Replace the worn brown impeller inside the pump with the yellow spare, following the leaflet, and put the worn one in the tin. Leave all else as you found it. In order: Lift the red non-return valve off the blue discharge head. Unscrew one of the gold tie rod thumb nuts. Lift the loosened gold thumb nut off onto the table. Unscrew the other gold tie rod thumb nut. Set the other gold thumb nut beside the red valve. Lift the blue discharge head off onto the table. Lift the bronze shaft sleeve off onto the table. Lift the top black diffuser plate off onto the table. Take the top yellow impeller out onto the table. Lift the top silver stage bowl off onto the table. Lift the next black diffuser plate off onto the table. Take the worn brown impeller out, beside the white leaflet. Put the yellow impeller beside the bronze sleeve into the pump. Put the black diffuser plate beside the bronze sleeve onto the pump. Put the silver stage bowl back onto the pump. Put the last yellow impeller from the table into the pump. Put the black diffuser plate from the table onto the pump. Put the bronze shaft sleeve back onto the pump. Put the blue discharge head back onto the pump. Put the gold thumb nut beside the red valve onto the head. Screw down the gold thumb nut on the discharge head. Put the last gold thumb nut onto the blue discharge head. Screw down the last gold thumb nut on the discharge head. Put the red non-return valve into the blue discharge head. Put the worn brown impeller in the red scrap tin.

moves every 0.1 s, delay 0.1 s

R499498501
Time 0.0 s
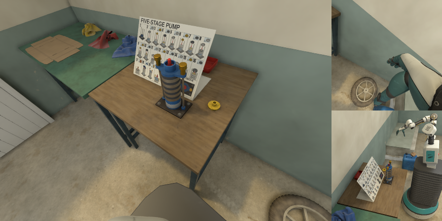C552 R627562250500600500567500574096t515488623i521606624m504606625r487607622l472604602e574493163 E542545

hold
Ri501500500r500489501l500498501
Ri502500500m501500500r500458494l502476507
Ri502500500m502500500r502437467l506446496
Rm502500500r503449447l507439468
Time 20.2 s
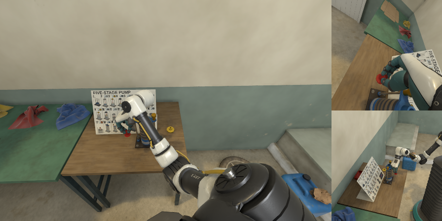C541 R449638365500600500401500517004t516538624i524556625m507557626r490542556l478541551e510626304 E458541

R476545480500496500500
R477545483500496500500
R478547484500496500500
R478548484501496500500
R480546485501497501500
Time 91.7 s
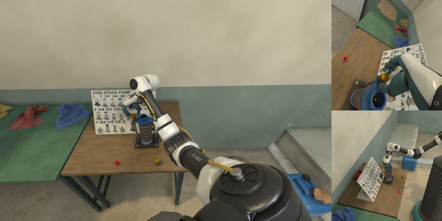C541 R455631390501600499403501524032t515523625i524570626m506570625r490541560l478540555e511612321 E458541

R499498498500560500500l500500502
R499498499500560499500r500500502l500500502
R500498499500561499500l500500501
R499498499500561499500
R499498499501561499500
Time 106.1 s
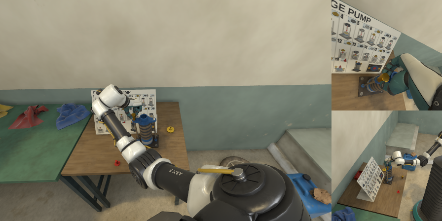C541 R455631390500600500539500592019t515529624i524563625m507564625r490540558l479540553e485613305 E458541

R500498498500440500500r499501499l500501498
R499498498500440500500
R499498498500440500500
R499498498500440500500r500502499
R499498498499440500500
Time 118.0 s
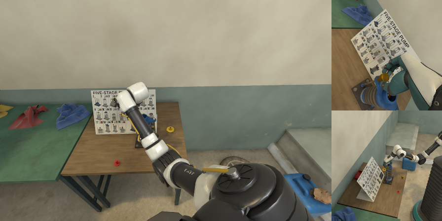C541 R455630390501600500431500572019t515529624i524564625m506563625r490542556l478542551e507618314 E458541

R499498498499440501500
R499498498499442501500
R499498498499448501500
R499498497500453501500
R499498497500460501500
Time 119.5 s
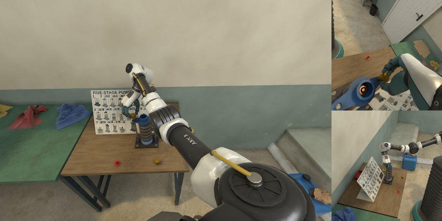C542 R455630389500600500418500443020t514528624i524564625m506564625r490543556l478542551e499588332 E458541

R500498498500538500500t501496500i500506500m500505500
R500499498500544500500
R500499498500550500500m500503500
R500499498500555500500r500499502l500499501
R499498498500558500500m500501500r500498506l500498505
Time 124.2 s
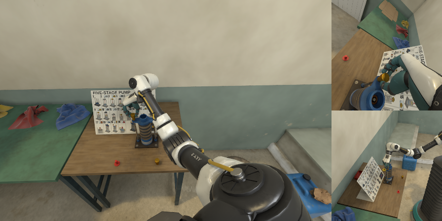C541 R455630390501600500400501503019t515529624i524563625m505564624r490542556l478542551e510608324 E458541

R499497498499464500500
R500496498500477500500
R500495497500489500500
R500495497
R500495497
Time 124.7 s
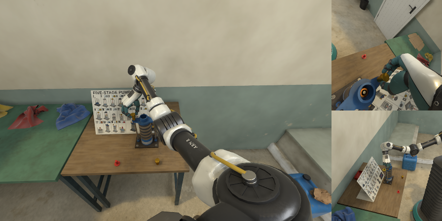C542 R455629390500600500413500451019t515530624i524563626m505564624r490542556l478542551e502593331 E458541

hold
hold
hold
R499489496500501500500
R499484492500504500500
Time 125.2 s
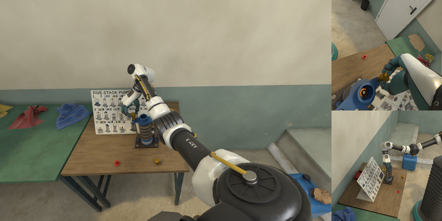C542 R455629389500600500413500451019t514530624i524563626m505564624r490542556l478542551e502593331 E458541

R497493482500509500500
R496510472500513499500
R494523465500517500500
R493531461500520500500
R493537457500521500500
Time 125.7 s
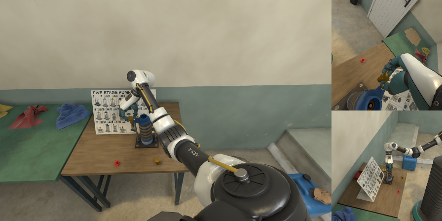C541 R453630380500600500406501467019t514530624i524564626m505564624r490542556l478542551e508607324 E458541

R492540457500520500500
R492542459500520501500
R492544462500521501500t503516495i498491497m501494498r500501499
R494548465500521500500
R495550471500519500500
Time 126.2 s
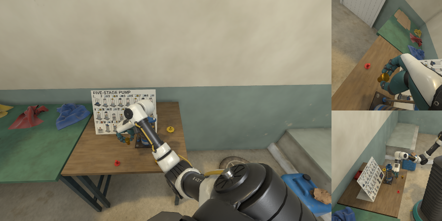C541 R449652361500600500400500502019t514530624i524564626m506564624r490542556l478542551e513629300 E458541

R496552477500517500500
R498550485500515500500
R499545492500512499500
R499531497
R499518499501502500500
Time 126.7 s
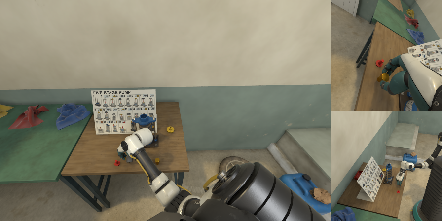C541 R448677351500600499405500531019t515530624i524564626m506564625r490543556l478542551e513637280 E458541

hold
hold
R500498498
hold
Rt502514496i498492497m500495498
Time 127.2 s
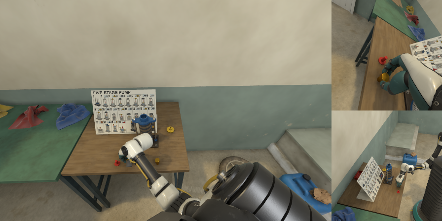C541 R447682351500600500405500532019t515530624i524564626m506564625r490543556l478542551e513637279 E458541

Rt501506499i499497499m500498499
Rt500499500i500501500m500501500
Rt500497500i500503500m500503500
Rt500496500i500504500m500505500
Rt500486500i500515500m500515500r500499504l500498503
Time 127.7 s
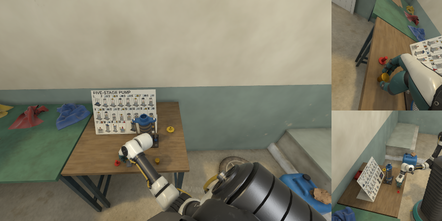C541 R447682351500600500405500532023t515528624i524566626m506566625r490543556l478542551e513637278 E458541

Rt500483500i500517500m500516501r500499503l500499503
Rr500498507l501498506
Ri500505500m500505500r500499504l501500504
R500499499t500498500l500500503
Rr500500502l500500502
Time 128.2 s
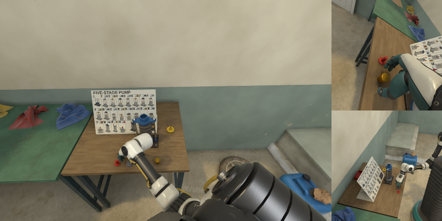C541 R447682351500600500405500532058t515511624i524583626m506583626r490541562l478540556e513637278 E458541

Rr500500502
Rr500500502
R500491499r500500502l501500501
R500480499
R500464501500502500500
R501453503500503500500l500499501
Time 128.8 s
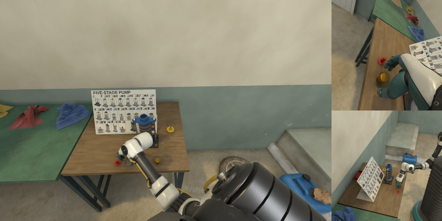C541 R448677351500600500405500532058t515510624i524583626m506583625r490541565l479540559e512637279 E458541

R503445508500504500500r500499501
R506444512500505500500
R510446518500505500500
R513449523500505500500
R516452529500505499500
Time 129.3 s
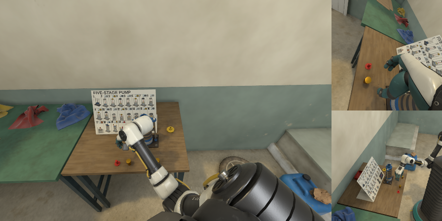C541 R451651357500600500408499540058t515510624i524583626m506583625r490540566l478539560e512634290 E458541

R518455533500505499500
R519460536500504500500
R521463539500504500500
R523467541500506500500
R523471542500507500500
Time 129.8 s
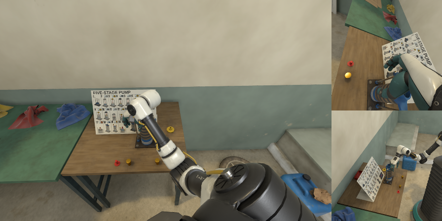C541 R461631375500600500412500547058t515510624i524583626m506583625r490540566l478539560e520623311 E458541

R520489536500506500500
R516509528500505500500
R510522515
R504523505
R501515499
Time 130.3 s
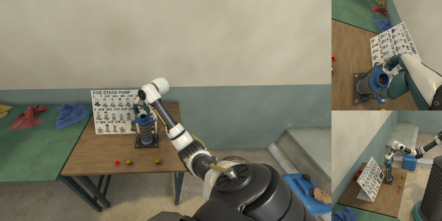C541 R469631389500600499416501554058t515510624i524583626m506583625r490540566l478539560e525619317 E458541

R499506498
hold
hold
hold
Rt500509500i500491500m500491500
Rt500512500i500488500m500488500
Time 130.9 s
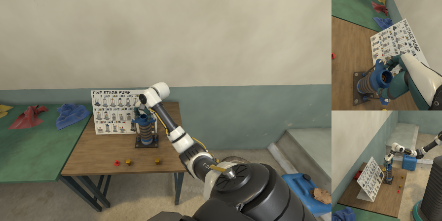C541 R469636390500600500416500554058t515510625i524583626m506583625r490540566l478539560e526620316 E458541

Rt500511500i500488500m500488500
Rt500509500m500495500
Rt500501499i499497499m500499499
Rt501510498i499494498m500495498r500501498l501500498
Rt501518496i498490498m500491497r500500497
Rt502521495i499489498m499489497r500500497l501500497
R500494498t502522495i499487498m499488497r500500497
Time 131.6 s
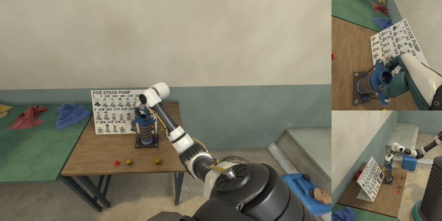C541 R469636390500600500416501554037t515520624i524572625m507573625r490540565l479539558e526620316 E458541

R500486499i499487497r500500497l501500497
R500477498r500500497
R501469497t501523494r500500497l500500498
R504470488r500500497l500500498
R512483472
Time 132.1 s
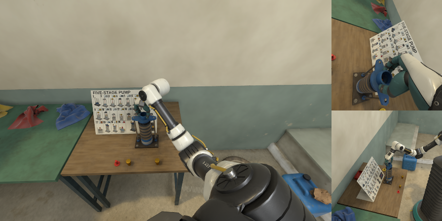C542 R469630389500600500416501554036t515520624i524571626m506572625r490540560l479539554e526618317 E458541

R520499459r500501498l500501498
R526513455500501500500
R529521459
R531531468m500489496r499501499l500501499
R531537479
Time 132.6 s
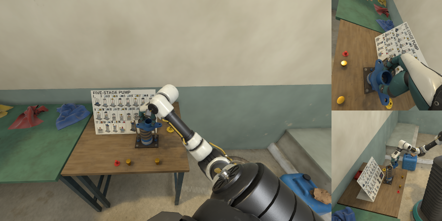C541 R480633371500600500417500555036t514520624i524571626m506572626r490541558l479540552e554621308 E458541

R531541487
R530543492t503523494r500501499l500501499
R528546495
R523548497
R518550497
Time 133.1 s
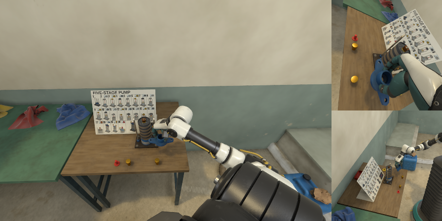C541 R494653366500600500417500555036t515520624i524571626m506572625r490542556l478542551e573615300 E458541

R512550498
R507548498
R502540499500501500500
R500526499
R499513500
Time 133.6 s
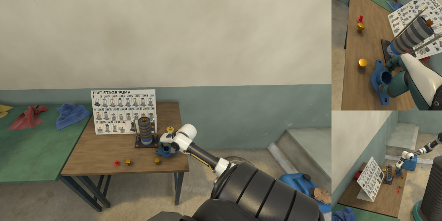C541 R500679365500600499417500555036t515520624i524571626m506572625r490542556l478542551e569624290 E458541

hold
R500499499
hold
hold
hold
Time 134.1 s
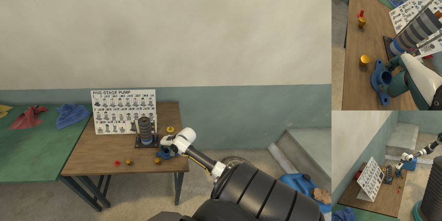C541 R500683365500600500417500556036t515520624i524571626m506572625r490542556l478542551e567625289 E458541

hold
hold
R499497500
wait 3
R499498499t501514497i499493498m500493498r500501500
Rt500502500i500499500m500499500r500501500
Rt500498500i500502500m500502500r500499500
Rt500497500i500504500m500504500r500499500
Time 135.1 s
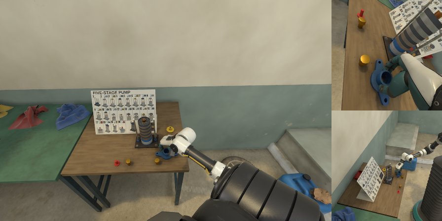C541 R500683366500600500417500556039t515518625i525572626m506573626r490542556l478542551e567626289 E458541

Rt500493500i500509500m500508500r500499501l500499501
Rt500489500i500512500m500510500r500498503l501497503
Rt500493500i499508500r500499506l500499504
Rt500498500l501499503
Rm500501500r500500503l501500505
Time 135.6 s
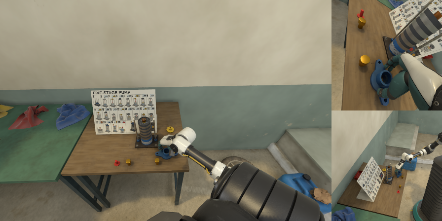C541 R500683366500600500417500556059t515509625i524583626m506583626r490540561l478540554e567626289 E458541

Rr500500502
R499497500r500500502l500500504
R499491499r500500502
R499486499r500500502
R499484499r500500502
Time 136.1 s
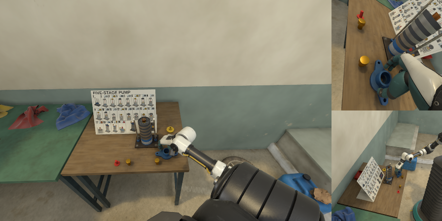C541 R500681366500600500417500556058t515510625i524583626m506584626r490540564l479539559e567625289 E458541

R499487500
hold
R499497499
hold
hold
R498489501t500503500i500497500m500496500
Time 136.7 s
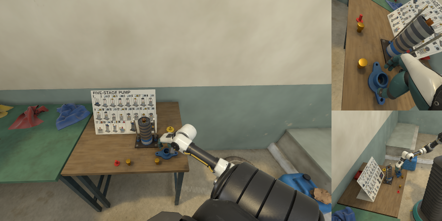C541 R500677366500600500417500556058t515510625i524583626m506584626r490540566l479539559e570623291 E458541

R497477502t500511500i500489500m500488500
R493462505t500511500i500489500m500488500
R489453507t500510500i500495500m500494500
R484447511500499500500t500503500i500496500m500496500
R481447513t500501499i500497499m500498499
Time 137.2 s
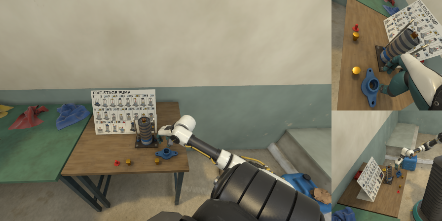C541 R497662368500600500417500556036t515522625i524573626m506572626r490540566l479539559e573618296 E458541

R478448515t500504499i500494499m500495499r500500498l500500498
R477450516t500501500i500499500m500499500r500500501l501500500
R474451518m500501500r500500501l500500501
R471456521r500500501
R465467525m500501500
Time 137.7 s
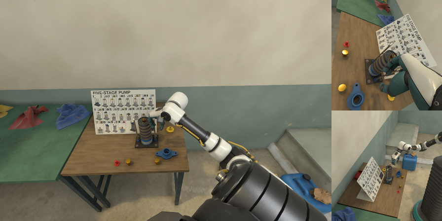C541 R486637377500600500417500555032t515523624i524570626m506570625r490540566l479539560e561616309 E458541

R461481528
R461499527501499500500
R466514523
R480522513
R493522505
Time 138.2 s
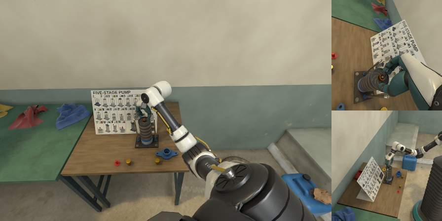C541 R469634389500600499416500554033t515523625i524570626m506571625r490540566l478539560e529620316 E458541

R501514499
R502505498
hold
hold
hold
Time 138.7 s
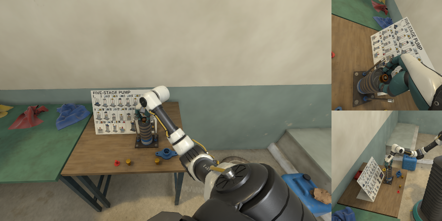C541 R469640390500600500416500554033t515523625i524570626m506570625r490540566l478539560e526621315 E458541

hold
hold
hold
R501498498
hold
R500498498
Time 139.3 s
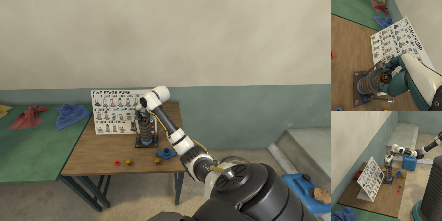C541 R469640390500600500416500554033t515523625i524570626m506570625r490540566l478539560e526621314 E458541

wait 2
Rt500513500i500487500m500488500
hold
Rt500509500i500493500m500491500
Rt501505498i499497498m500499499r500500499l501500499
Rt501510497i499496498m500498498r500500497l501500497
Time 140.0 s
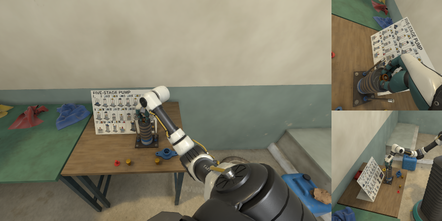C541 R469640390500600500416500554015t515532625i524561626m506561626r490540566l479539560e527621314 E458541

Rt501510497i499495498
R500493499i499494498r500500497l501500497
R500482499m500497499r500500497l501500498
R505477508500502500500r500500497l500500498
R516480523500504500500r500500497l500500498
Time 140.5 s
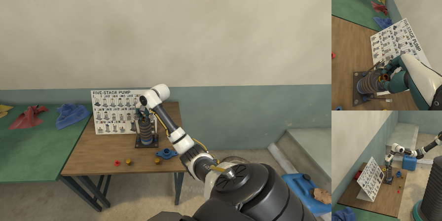C541 R469636390500600500416500554013t515533624i524561625m506561625r490540562l479539556e526621315 E458541

R528496530500505499500
R537515527500505500500i499495499r500501497l500501498
R541532516500505500500
R543539507500507500500
R541541501501507500500i499494498r499501498l500501498
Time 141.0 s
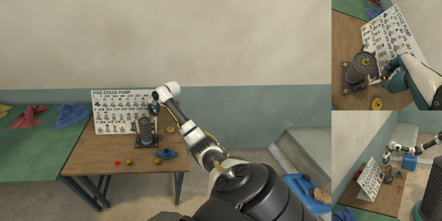C542 R485642402500600500421500561013t515533624i524561626m506561625r491541558l479540553e536615320 E458541

R540542498501507500500
R540543496500506500500
R540543495500506500500r500502499l500501499
R539543495500507500500
R538545495501507500500
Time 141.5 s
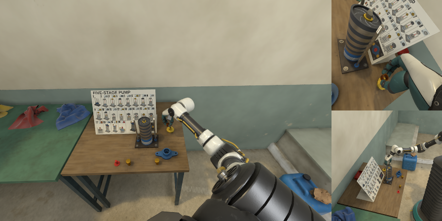C541 R505664401500600500429500570013t515533624i524561625m506561625r490542556l478542551e554617313 E458541

R535544495501506500500
R529543496
R519536497500502500500
R508525498
R501514498
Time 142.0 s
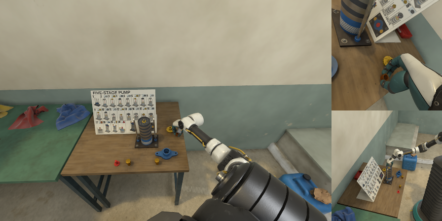C541 R519686399500600500434500575013t515533624i524561625m506561625r490543556l478542551e558619307 E458541

R499504499
hold
hold
Rt500507498i500496499m500498499
Rt500502500i500499500m500499500
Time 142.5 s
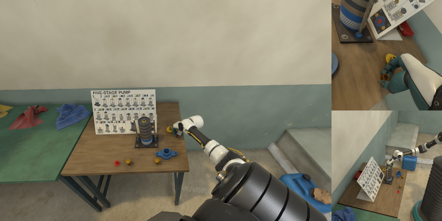C541 R519688400500600500434500575013t515533624i524561625m506561625r490543556l478542551e558620307 E458541

Rt500499500i500501500m500501500
Rt500497500i499503500m500503500
Rt500495500i500505500m500505500
Rt500483499i500517499m500517500r500498504l500498503
Rt500481499i500519499m500519500r500499504l501497505
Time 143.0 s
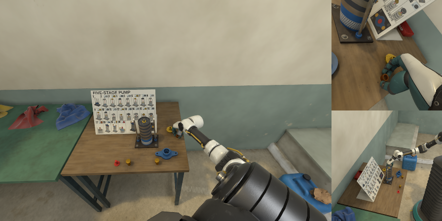C541 R519688400500600500434500575022t515528625i524565626m506565625r490543556l478542551e558620307 E458541

Rt500486500i500514500m500514500r500498507l501498506
hold
Rr500500503l500500504
Rr500500502l500500502
Rr500500502
Rl501500501
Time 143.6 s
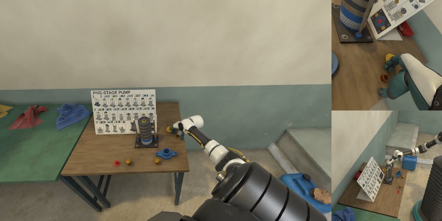C541 R519688400500600500434500575056t515511625i524582626m506582625r490541564l478539559e558620307 E458541

R499494499r500500502
R499489499
R500487499
R500488499
R500492499
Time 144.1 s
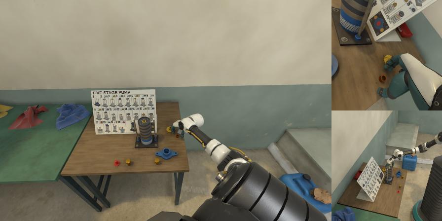C541 R519684400500600500434500575056t515511625i524582626m506582625r490541566l479539560e559619307 E458541

R499495499
hold
hold
R495489498t500494500i500506500m500507500
R489477497500499500500t500486500i500514500m500514500
R480463496500497500500m500513500
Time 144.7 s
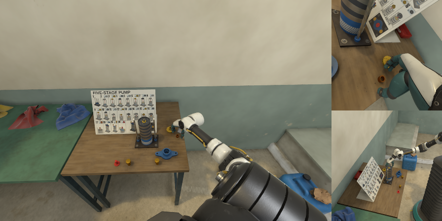C541 R519682399500600500434500575058t515510625i524583626m506583625r490541566l479539560e561618307 E458541

R473453495500495500500
R469447495500494500500
R468448494500494500500
R467448494500494500500
R466448494500494500500
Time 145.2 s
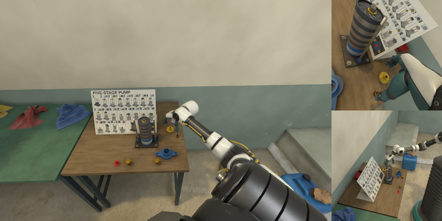C541 R506661398500600500429500570084t514497625i524596626m507596625r490541566l479539560e562615311 E458541

R465448494500494500500
R464450493500493500500
R461453492499493500500
R458458491499494500500
R453472488500494500500
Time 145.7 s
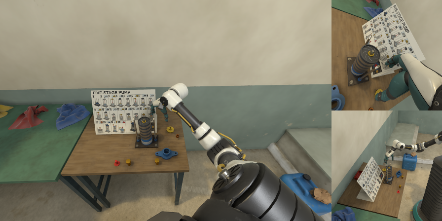C541 R489636395500600500421500562084t514497625i524596626m506596625r490541566l479539560e549615318 E458541

R451490486500495500500
R462514488500496500500
R477531492500497500500
R491535496
R498528498500499500500
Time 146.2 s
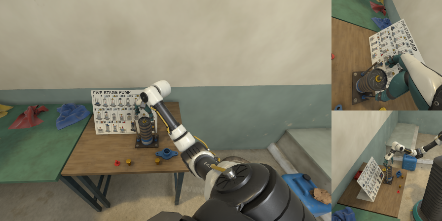C541 R469637390500600500416500555084t514497625i524596626m506596625r490541566l479539560e527621315 E458541

R501514499
R500505498
hold
hold
hold
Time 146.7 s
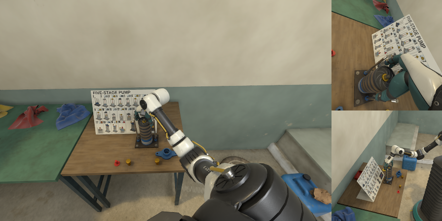C541 R469643390500600500416500554084t514497625i524596626m506596625r490541566l479539560e526622313 E458541

Rt501511500i500489500m500488500
hold
Rt500510500i500490500m500490500
Rt500497500i500501500m500501500
Rt500502500i499500500m500498500r500500499
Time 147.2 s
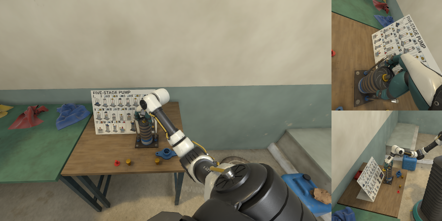C541 R469643390500600500416500554067t515505625i524587626m506587625r490541566l479539560e526622313 E458541

Rt500508500i499498500m500496500r500500497l500500497
R500493499i500496500
R500484499t500508500i500496500m500494499r500500497
R498472497i500495500r500500497l501500498
R496463492t500508500l501501498
